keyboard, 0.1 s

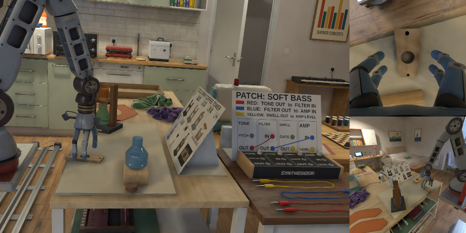R -302 497 1222, -1 100 0, 9 0 100, 99, tips 18 -57 146, 18 58 146, -18 58 146, -18 -58 147. Base. Camera 547, 2 27 96, 100 -8 0

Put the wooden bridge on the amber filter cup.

> f6 x19 thumb 0 3 0 index 0 -4 0 middle 0 -4 0 ring 0 3 0
